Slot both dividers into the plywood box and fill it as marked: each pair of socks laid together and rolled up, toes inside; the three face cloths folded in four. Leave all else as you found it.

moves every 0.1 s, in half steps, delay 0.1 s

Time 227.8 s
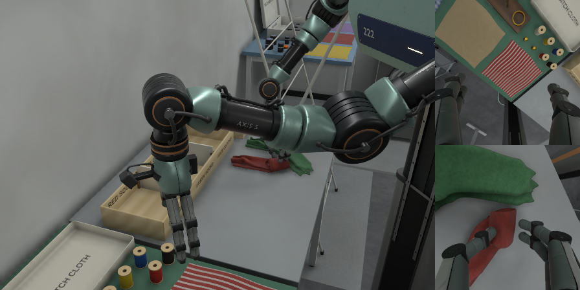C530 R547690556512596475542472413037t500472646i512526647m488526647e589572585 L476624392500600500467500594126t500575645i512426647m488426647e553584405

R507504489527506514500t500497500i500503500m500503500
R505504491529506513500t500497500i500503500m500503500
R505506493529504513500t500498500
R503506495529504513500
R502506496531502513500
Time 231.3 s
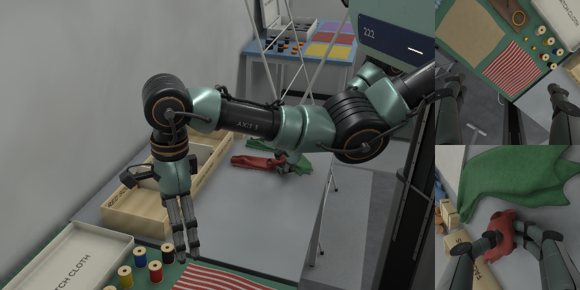C530 R548695553477579556531561427010t500487643i512514645m488513646e619598541 L476624392500600500467500594126t500575645i512426647m488426647e553584405

Rt500504499i500496499
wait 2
R503496500496498498500t500503499i500497499m500497499
R501494502492496496500i500498500m500498500
R499490506485492494500t500502500
R498488507480490491500t500501500i500499500m500498500
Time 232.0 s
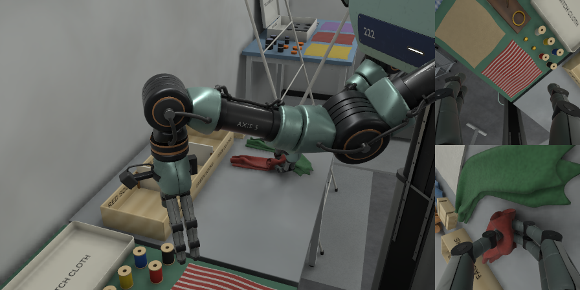C530 R548694554477582552534557425010t500487644i512514646m488513646e620597544 L476624392500600500467500594126t500575645i512426647m488426647e553584405

R496488508477486488500
R495488507474486488500t500501500m500499500
R495486507473486486500t500500501i500499500
R495488507474484485500
R497490505477484485500
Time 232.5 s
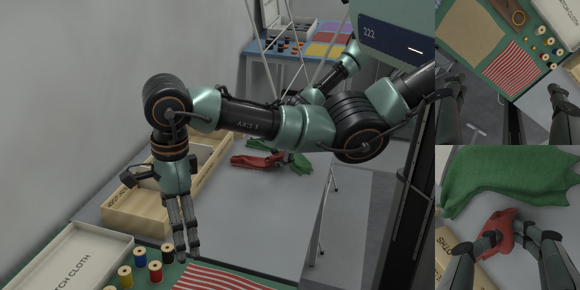C530 R546691555483595527551532420012t500485645i512514646m488514647e612586567 L476624392500600500467500594126t500575645i512426647m488426647e553584405

R497492505480486485500
R497492505479486484500
R495492507478484482500
R495492507478484482500
R495494507478484482500
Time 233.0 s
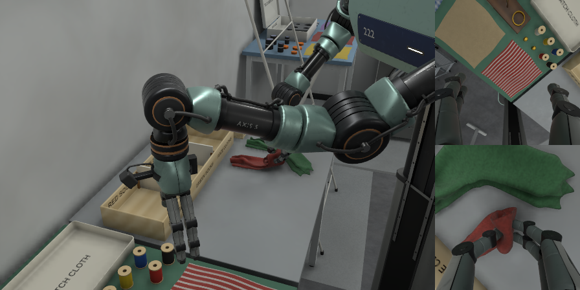C530 R545690557496600506565507424011t500485646i512514647m488514647e597576581 L476624392500600500467500594126t500575645i512426647m488426647e553584405

R495494507478484482500
R494494505480484483500
R493496504482484481500
R494496502483486480500
R495498504486486477500
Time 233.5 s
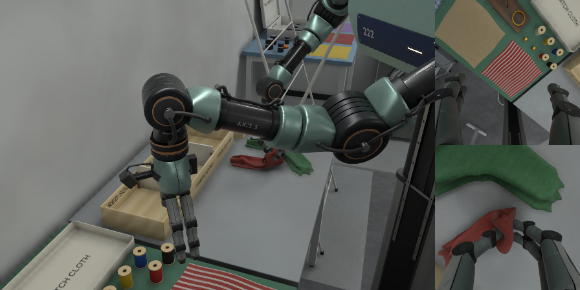C530 R543689558512599490574484435011t500485646i512514646m488513647e588574585 L476624392500600500467500594126t500575645i512426647m488426647e553584405

R494500505488486476500
R493500504485486473500
R493502501484484472500
R491504502483484473500
R493504504483486473500
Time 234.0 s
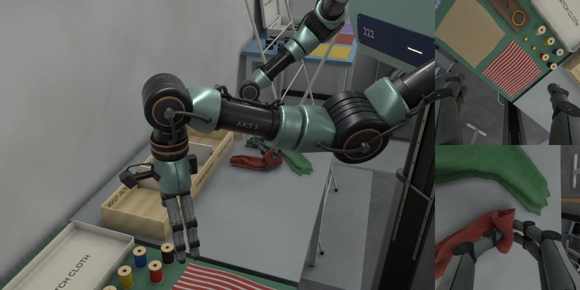C530 R541690559540589479575455451011t500485646i512514646m488513647e579586577 L476624392500600500467500594126t500575645i512426647m488426647e553584405

R494502502484488474500
R496502501485488476500
R496504501486490477500
R496502501489492481500
R497500500493494488500
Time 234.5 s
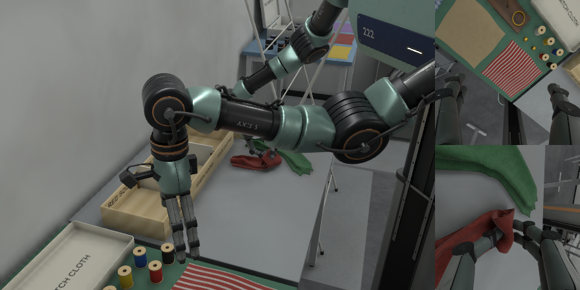C530 R539691560560574471566433466011t500486646i512514646m488513647e565597565 L476624392500600500467500594126t500575645i512426647m488426647e553584405

R500500500494496492500
hold
R504498499502498499500
hold
hold
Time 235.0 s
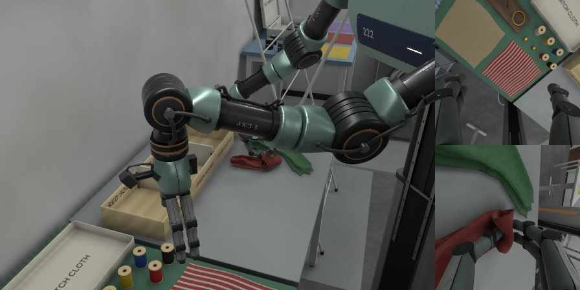C530 R539691560564571471564430469011t500486646i512514646m488513647e562599562 L476624392500600500467500594126t500575645i512426647m488426647e553584405

hold
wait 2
R500498500500500503500
R497498500502500506500t500499500i500501500m500501500
R495496504504500507500t500498500i500502500m500502500
R495496504506500511500t500496500i500503500m500504500
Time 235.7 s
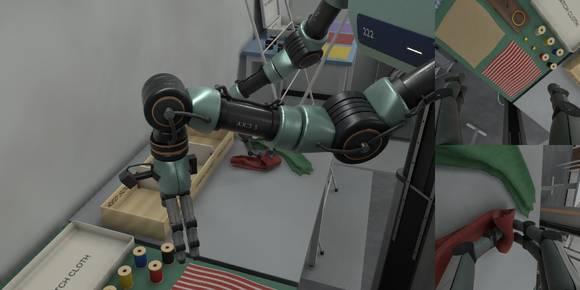C530 R538691560562574472567432468013t500485646i512515647m488514647e563598563 L476624392500600500467500594126t500575645i512426647m488426647e553584405

R493498504506500513500t500496500i500504500m500504500
R493498504506500513500t500496500m500504500
R493498504506500513500
R494498502506498513500t500498500i500502500m500503500
R494498502506498513500i500502500
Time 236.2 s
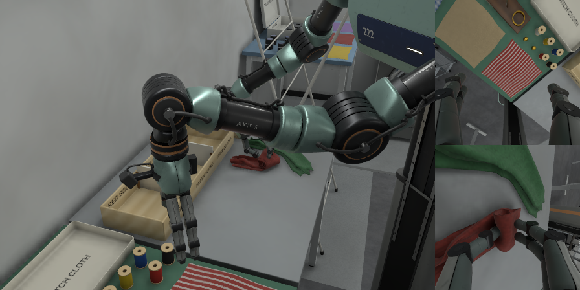C530 R535691561552582477574443465023t500479646i512519647m488519647e568595568 L476624392500600500467500594126t500575645i512426647m488426647e553584405

R496498501507498515500t500499500
R496496501507498518500
R496496501508496519500
R497496500509496521500
R500496500510498525500i500499500m500499500
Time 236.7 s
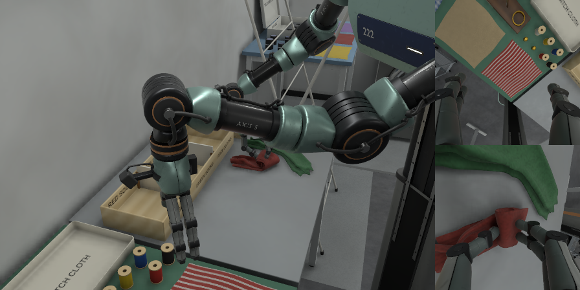C530 R533691562539591485584459464025t500479646i512520647m488521647e574590574 L476624392500600500467500594126t500575645i512426647m488426647e553584405

R502494499510498528500t500501500
R503494497510498528500
R502494499509498524500
R500494497506498516500
hold
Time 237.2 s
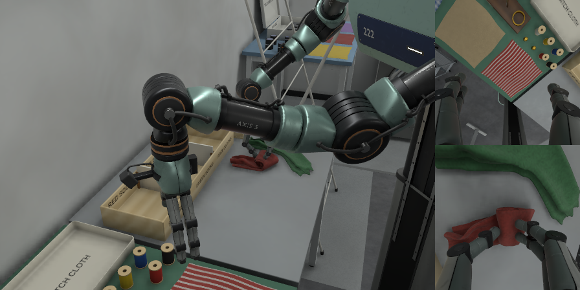C530 R532691562519598493591480463023t500479646i512520647m488520647e581583580 L477624392500600500467500594126t500575645i512426647m488426647e553584405

R502498499503500503500
R502498499501500502500
hold
hold
R504498499501500504500
R504496499503500510500
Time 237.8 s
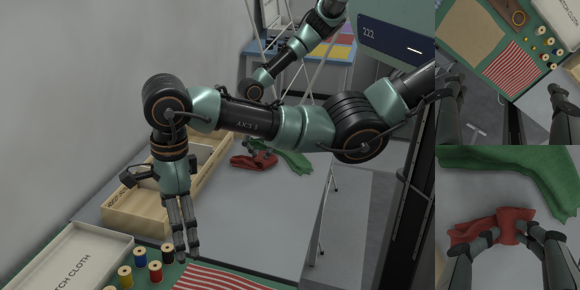C530 R532690562516598494591483463023t500479646i512520647m488520647e582581581 L476624392500600500467500594126t500575645i512426647m488426647e553584405

R506494501507500518500
R506492498509498524500
R506492498511498529500
R507492496513500531500
R507492496513500531500
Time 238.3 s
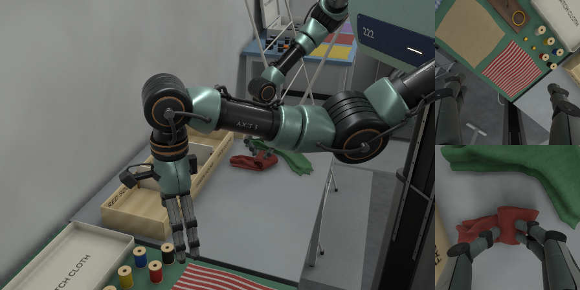C530 R533689562496600503593505464023t500480646i512520647m488520647e589575584 L476624392500600500467500594126t500575645i512426647m488426647e553584405

R507494496511498529500
R507496496509498524500
R506496498508500519500t500501500
R506496498506500513500t500504498i500497499m500497499
R507498496503500510500t500504500i500497500m500497500
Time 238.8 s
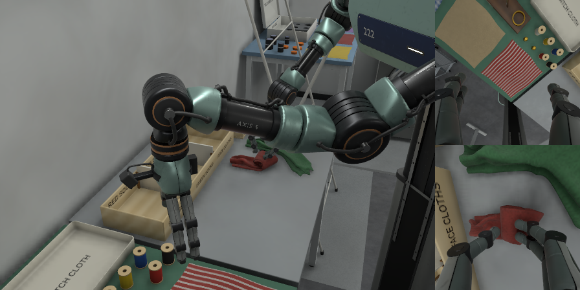C530 R533688562474596511589528466023t500480646i512520647m488520647e598575582 L477624392500600500467500594126t500575645i512426647m488426647e553584405

R509498495502500506500t500505500i500495500m500495500
R510498497502500506500
R509500498t500504500i500495500m500495500
R507500496t500502499i500498499m500498499
R503498497499500498500t500505498i500496499m500496499
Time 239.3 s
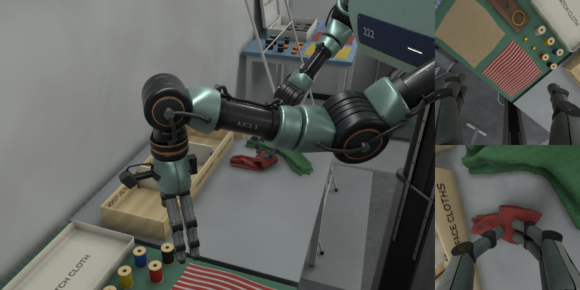C530 R535688561469594513588534466010t500486645i512514647m488514646e602576580 L476624392500600500467500594126t500575645i512426647m488426647e553584405

R502498499498500494500t500501500i500499500m500499500
R500500500497500490500t500503499i500497499m500497499
R500500500496500485500t500505499i500496499m500496499
R500498503493500479500t500499500i500500501m500500501
R498498501490500475500t500501500i500499500m500499500
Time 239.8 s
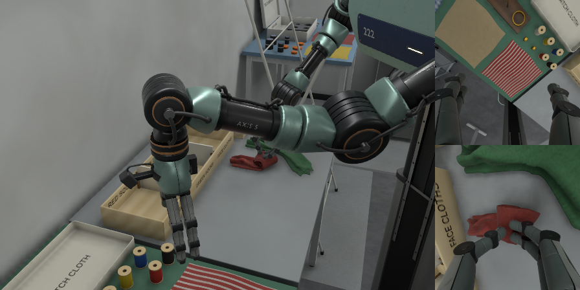C530 R535689561478597510591524465001t500491644i512510645m488510645e596575582 L476624392500600500467500594126t500575645i512426647m488426647e553584405

R498498501488500473500t500496502i500502501m500502501
R498500501489500471500t500498501i500501500m500501500
R497500500489500468500t500498501i500501501m500501501
R497498500488500466500
R498498501487502469500
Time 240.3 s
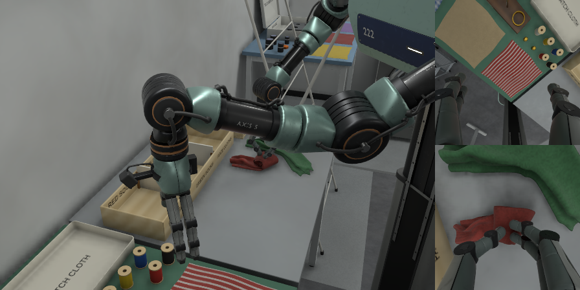C530 R534689561505600499593495464006t500488645i512511647m488511646e585577583 L476624392500600500467500594126t500575645i512426647m488426647e553584405

R497500500487502469500
R499500498487500469500
R500498500489500471500
R500500500491500474500
R500500500492500478500t500498501i500501500m500501500
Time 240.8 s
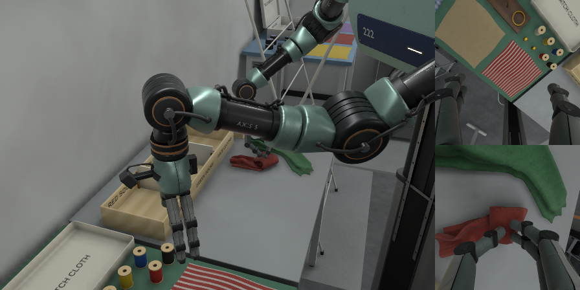C530 R534689562531594489588467466006t500488645i512511647m488511647e578585578 L476624392500600500467500594126t500575645i512426647m488426647e553584405

R500498500493500479500
R502496499493500479500t500496500i500504500m500504500
R503496497492500481500
R504494499493500482500
R504494499497500487500t500496500i500504500m500504500
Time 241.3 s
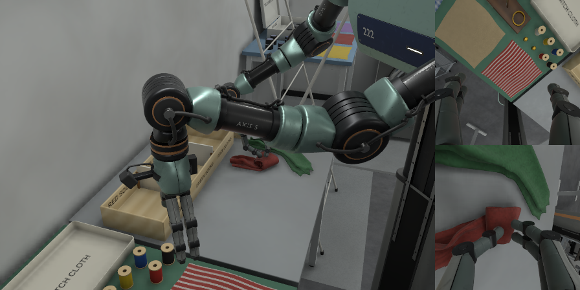C530 R534689561551584481578446469013t500484646i512515647m488515647e569594570 L476624392500600500467500594126t500575645i512426647m488426647e553584405

R504496499498500491500
R507496496500500500500t500495500i500505500m500505500
R509498495504500507500
R512498498507500518500t500495500i500505500m500505500
R512498498509500524500
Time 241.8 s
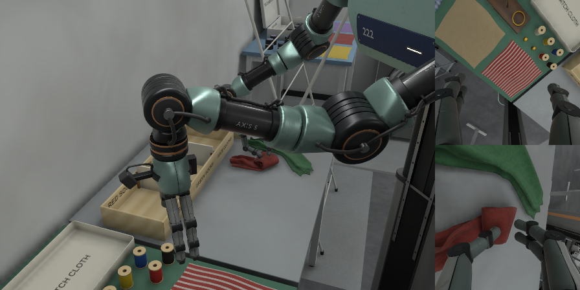C530 R535689561553582480576443470023t500479646i512519647m488520647e569594570 L476624392500600500467500594126t500575645i512426647m488426647e553584405

R515498496510500525500t500495500i500505500m500505500
R513498494511500529500
R512500493511500532500t500496500i500505500m500504500
R512500495510500531500t500497500m500503500
R512500495511500529500t500496500i500504500m500504500
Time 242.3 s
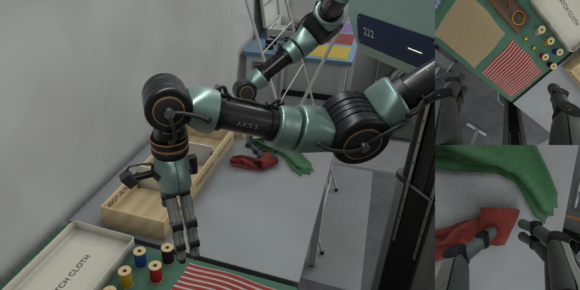C530 R538689560528596490589471465036t500473646i512526647m488526647e582581581 L476624392500600500467500594126t500575645i512426647m488426647e553584405

R512502495511500529500
R513506494511500532500t500496500i500504500m500504500
R513508494511500532500
R512508495513500531500t500497500i500503500m500503500
R507506496513500531500
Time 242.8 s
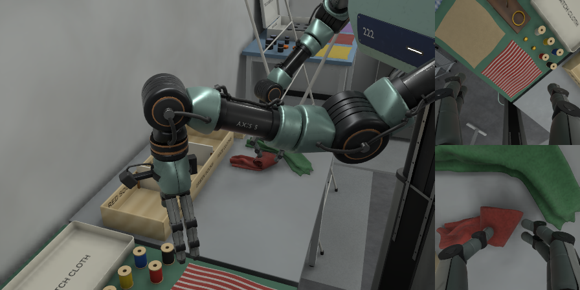C530 R540691559500600501593501464046t500468646i512531647m488531647e593577582 L476624392500600500467500594126t500575645i512426647m488426647e553584405

R506506498513500531500
R504508499511498529500
R503508497510498528500
R504506499510500528500i500499500
R503504500509500524500
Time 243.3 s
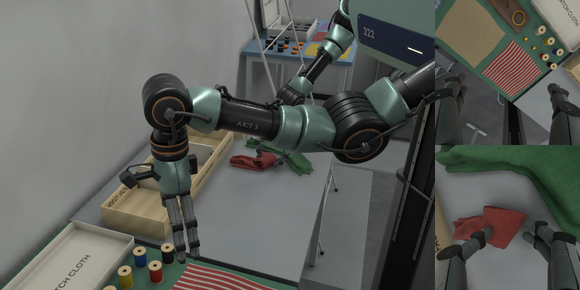C530 R540693559473596511589530466049t500467646i512532647m488532647e606580575 L476624392500600500467500594126t500575645i512426647m488426647e553584405

R502502499509500521500t500501500m500499500
R500502500508500519500t500504499i500496499m500496499
R500500500507500518500t500508499i500494499m500493499
R500498500506500513500t500509498i500492498m500492498
R500498500505500512500t500508499i500493499m500493499
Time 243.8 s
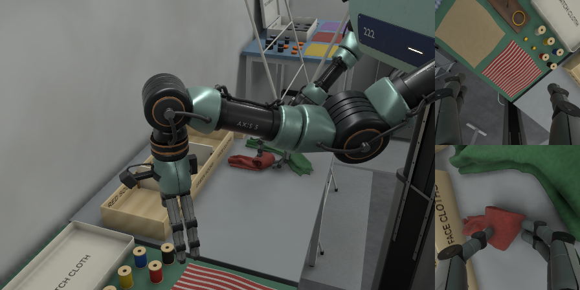C530 R539694559456588518582547469039t500472645i512528646m488528646e613583569 L476624392500600500467500594126t500575645i512426647m488426647e553584405

R498500501505500512500t500507499i500494499m500494499
R498500501505500512500t500506499i500495499m500495499
R497498500505500512500t500505499i500495499m500495499
R498498501505500512500t500504500i500495500m500496500
R500498500505500512500t500503500m500496500
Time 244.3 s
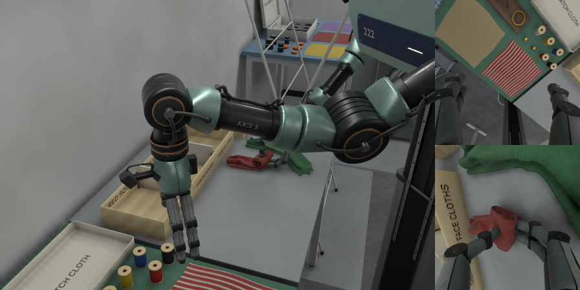C530 R538694560447582521577557471021t500481643i512520645m488519645e616585565 L476624392500600500467500594126t500575645i512426647m488426647e553584405

R500500500506500513500t500503500i500496500m500497500
R500500500506500513500t500504500i500496500m500496500
R502500499504500515500m500496500
R500500500506500513500t500504499i500496500m500496500
R502500499505500512500t500504499i500496500m500496500
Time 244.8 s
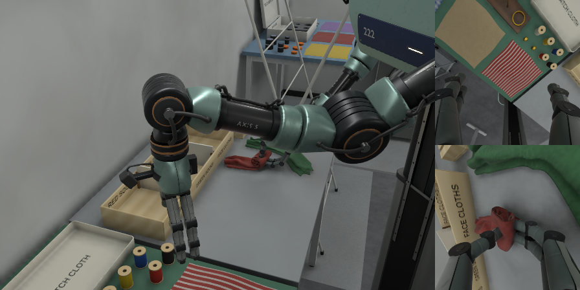C530 R537694560438574525569567474013t500485644i512515645m488515645e619587560 L476624392500600500467500594126t500575645i512426647m488426647e553584405

R502498499503500510500t500504499i500496499
R502498499t500504499i500496499m500496499
Rt500505499i500496499
R502498499501500502500i500496499m500496499
Ri500496499
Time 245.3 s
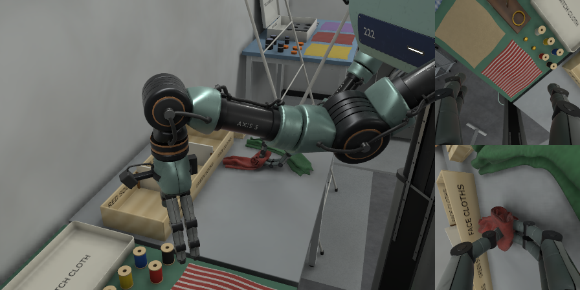C530 R537694560434570526565571475009t500487644i512513645m488512645e619588558 L476624392500600500467500594126t500575645i512426647m488426647e553584405

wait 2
Rt500503499m500497499
Ri500498500m500498500
R501496502499500496500t500502500
R500492500496500493500t500501500m500499500
R500488497494500487500i500498500
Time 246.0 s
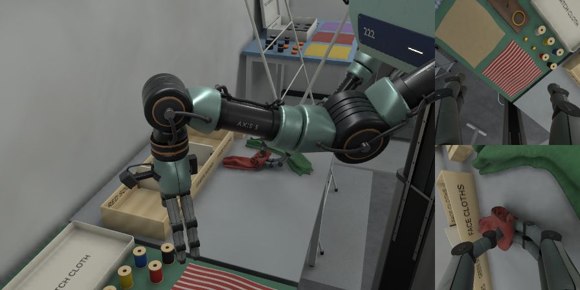C530 R537694560435571526567570475009t500486645i512513646m488512646e619588558 L477624392500600500467500594126t500575645i512426647m488426647e553584405

R500486497492500481500t500501500
R500484497490500475500i500499500m500499500
R498482494490500472500
R499484493490500472500t500501500
R501486494490500472500
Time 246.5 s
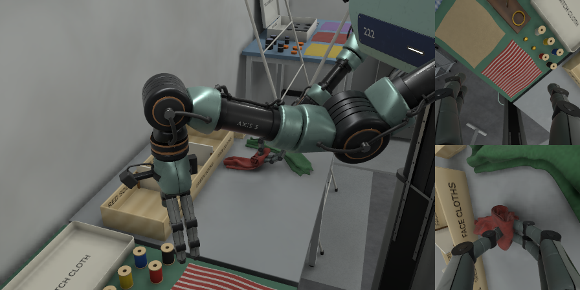C530 R536690559453586519581550469011t500486645i512513647m488513646e613581571 L476624392500600500467500594126t500575645i512426647m488426647e553584405

R499488493490500472500
R499488493488502473500t500501500
R499490493488502473500
R499490493489502471500
R498490491487502469500
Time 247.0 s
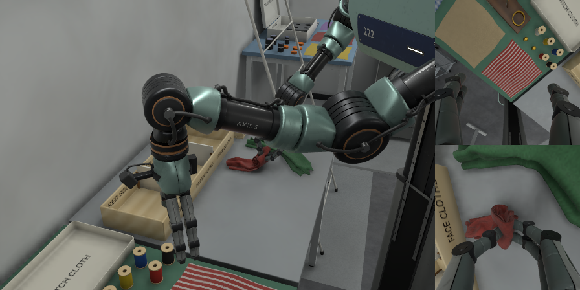C530 R536688558475596511590527465011t500485646i512513647m488513646e603577579 L476624392500600500467500594126t500575645i512426647m488426647e553584405

R496490493487502469500
R498492494489500471500
R496492493489500471500
R498494494489502471500
R498496494487502472500
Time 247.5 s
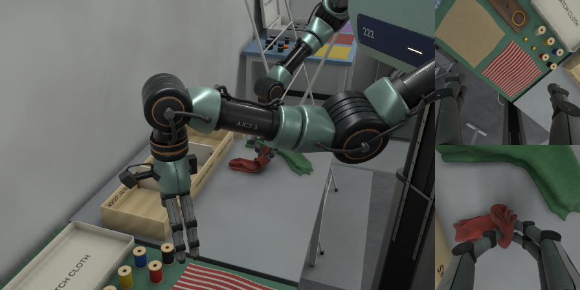C530 R535687556503600500593498463011t500485646i512513647m488512646e589576583 L476624392500600500467500594126t500575645i512426647m488426647e553584405

R498498494488502473500
R498500494490502472500
R496500495489502471500
R496502495489500471500
R496504495489500471500
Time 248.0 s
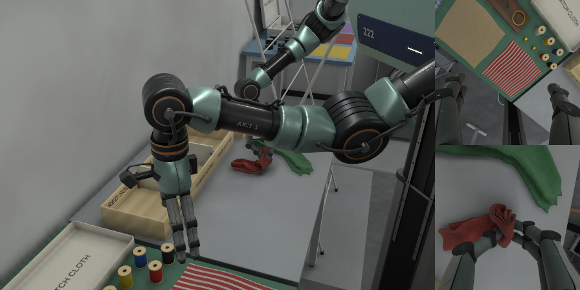C530 R535687554532594488587466464010t500485646i512513647m488512646e579586577 L476624392500600500467500594126t500575645i512426647m488426647e553584405

R498504494487502469500
R496504495489502471500
R496504495488500473500
R497504497490500475500
R497504497491500476500
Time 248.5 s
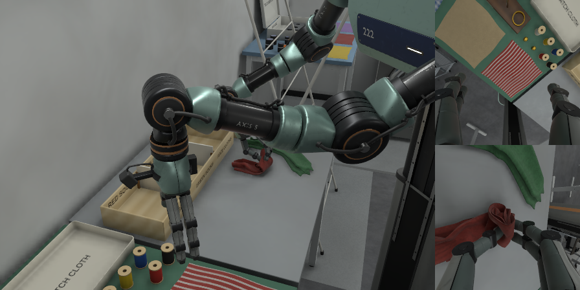C530 R534688553553582478575442468010t500486646i512513647m488512646e571595568 L476624392500600500467500594126t500575645i512426647m488426647e553584405

R497504497493500479500
R499502496494500484500
R502500496495500488500
R503500497496500493500
hold
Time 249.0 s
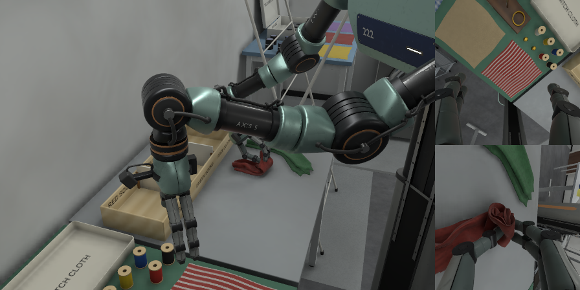C530 R533689552565570472565429472010t500486646i512513647m488512646e559600558 L476624392500600500467500594126t500575645i512426647m488426647e553584405

hold
hold
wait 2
R500498500
hold
hold
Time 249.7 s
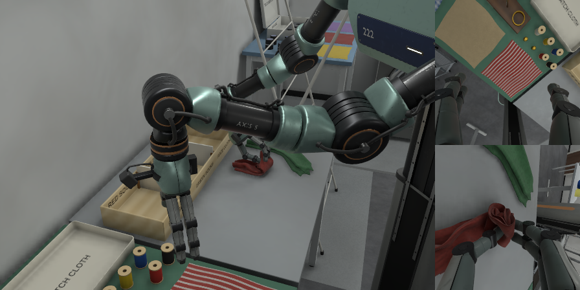C530 R533689553566570472564429472010t500486646i512513647m488512646e558601557 L476624392500600500467500594126t500575645i512426647m488426647e553584405

hold
R501498502503500503500i500499500m500500501
R498498501502500506500t500499500i500501500m500502500
R495498504505500509500t500497500i500502500m500503500
R494498505506500513500t500497500i500503500m500504500
R491498505506500516500t500496500i500503500m500504500
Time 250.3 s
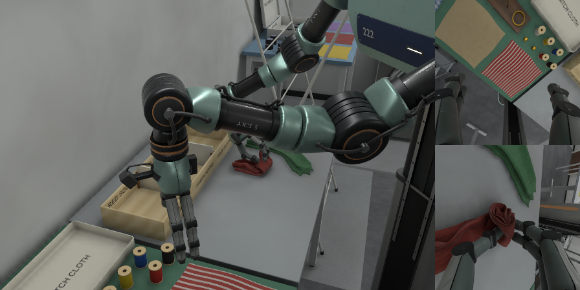C530 R532690553562574475568433470014t500484646i512515647m488514647e561600560 L476624392500600500467500594126t500575645i512426647m488426647e553584405

R491498505506500513500t500497500i500503500m500504500
R491498505506500513500
R490500503506502513500t500498500i500503500m500503500
R493500504505502512500
R493500504505500512500t500498500
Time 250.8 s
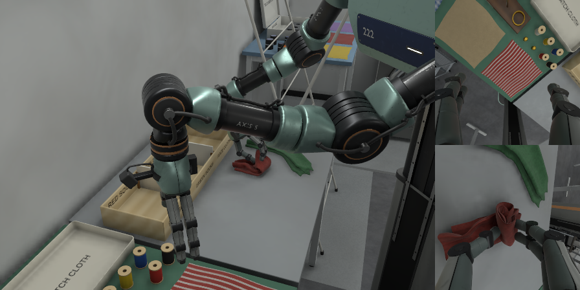C530 R529690555553582478575443467022t500480646i512519647m488519647e564598564 L476624392500600500467500594126t500575645i512426647m488426647e553584405

R493500504506500513500
R493498504507500515500
R495498504507500518500
R497496503508500522500
R498496501510500525500
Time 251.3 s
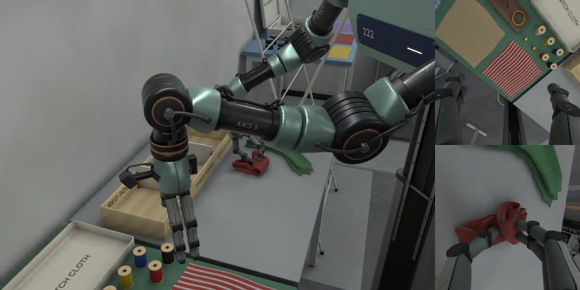C530 R526691556540590484583457464025t500478646i512520647m488520647e571594570 L476624392500600500467500594126t500575645i512426647m488426647e553584405

R500496500512500527500
R500496500512500527500
R500496500509500524500
R500496500507500518500
R502496499506500513500
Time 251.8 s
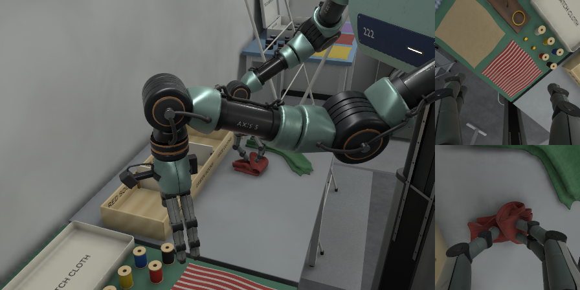C530 R524690557518598493590481461025t500478646i512520647m488520647e579588576 L477624392500600500467500594126t500575645i512426647m488426647e553584405

hold
hold
hold
R502498499501500504500t500501500
R503496500503500510500
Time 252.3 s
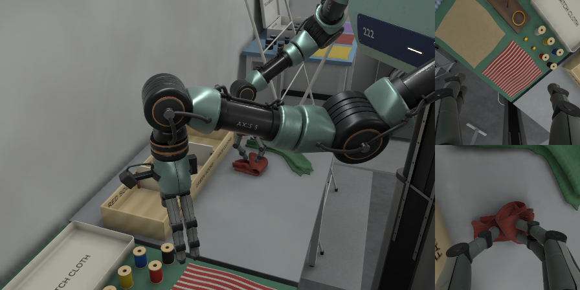C530 R524690557514599495591485461025t500478646i512520647m488520647e580587577 L476624392500600500467500594126t500575645i512426647m488426647e553584405

R507494499508500516500
R509494498511500522500i500499500m500499500
R509492498512500527500
R509492498511500529500t500501500
R509494498513502531500m500499500
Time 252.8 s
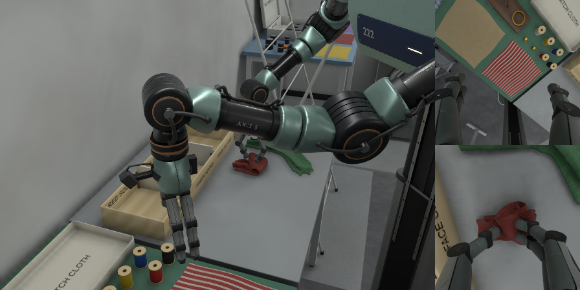C530 R525689557494600504592507460023t500479646i512520647m488520647e588582580 L477624392500600500467500594126t500575645i512426647m488426647e553584405

R507494496513502531500i500499500
R509494495512500527500m500499500
R510496497511500522500t500503500i500497500m500497500
R509498498508502519500t500504499i500497499m500498499
R509498498507502515500t500504500i500496500m500497500
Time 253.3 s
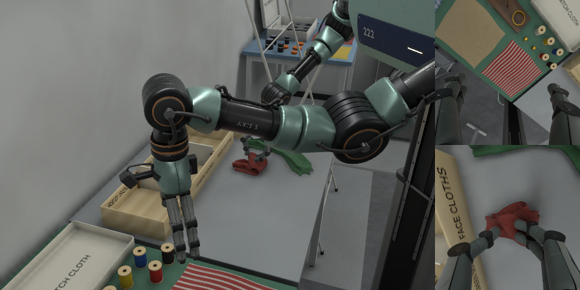C530 R526688557472595513587531462021t500481646i512518647m488518647e597582577 L476624392500600500467500594126t500575645i512426647m488426647e553584405

R510500497506502513500t500502500i500498500m500499500
R512500495506502513500t500504498i500496499m500497499
R512498495505502509500t500504500i500496500m500496500
R507498496502500506500
R504500499501500502500m500497501
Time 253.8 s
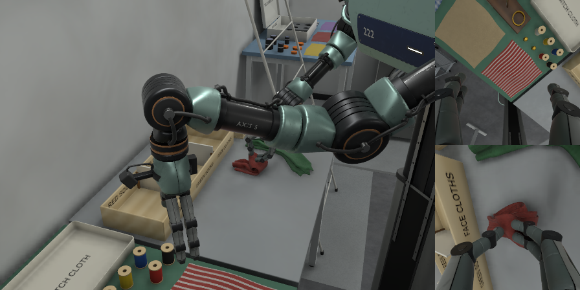C530 R528688556461590519582543462009t500487645i512513646m488514646e605584572 L477624392500600500467500594126t500575645i512426647m488426647e553584405

R503500500499500496500t500502499i500497499m500499499
R500498500495500491500t500501500i500499500m500498500
R498498501493500485500
R498498501491500479500t500499501
R498498501488500476500
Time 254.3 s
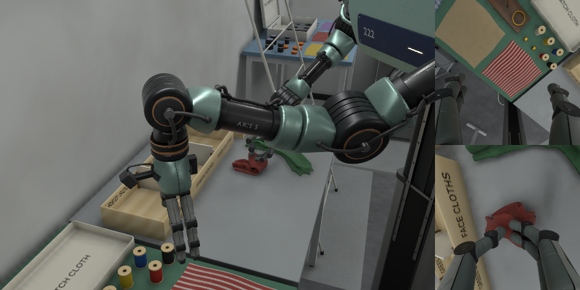C530 R528688556468594515585535460005t500489645i512511646m488511646e600582576 L476624392500600500467500594126t500575645i512426647m488426647e553584405

R498498501488500473500
R498498501487500472500
R498498501486500470500
R498500501486500467500
R498500501485500466500
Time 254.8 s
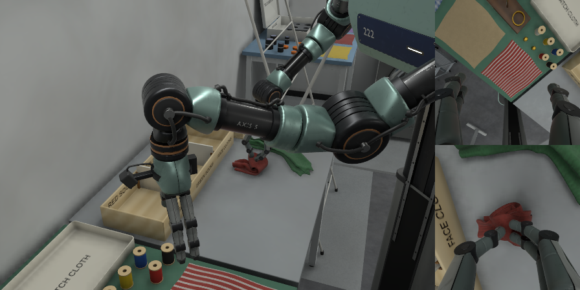C530 R528689557491599505590510458005t500488646i512511646m488510646e589581580 L476624392500600500467500594126t500575645i512426647m488426647e553584405

R497498503483502467500
R497498503483502467500
R497500500485500466500
R499500498486500467500
R500500500487500472500
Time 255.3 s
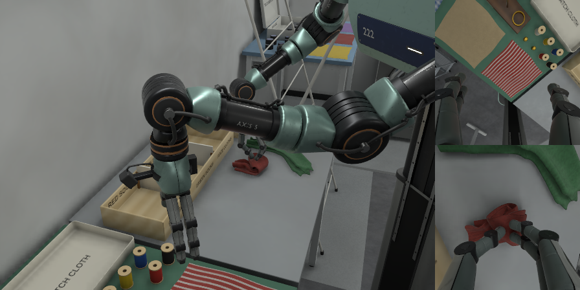C530 R527689557523597490588475459005t500488646i512511647m488510646e578587577 L476624392500600500467500594126t500575645i512426647m488426647e553584405

R500498500487500475500
R500498500488500476500t500499500i500501500m500501500
R500498500491500479500
R502498499492500481500t500496500i500504500m500504500
R504496499492500481500t500497500
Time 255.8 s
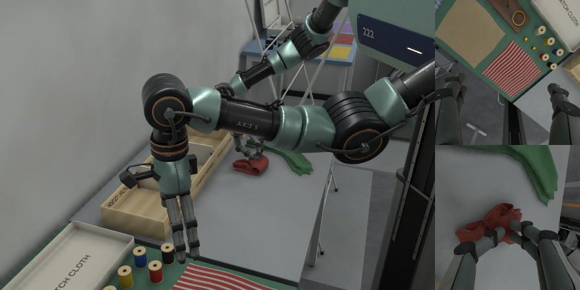C530 R527689557546586478578449463007t500487646i512511647m488511646e565595567 L476624392500600500467500594126t500575645i512426647m488426647e553584405

R504494499492500481500t500497500i500504500m500504500
R503494497496500485500t500496500i500504500m500504500
R505494496498500491500t500496500i500504500m500504500
R509496498500500500500t500495500i500505500m500505500
R509498498504500507500
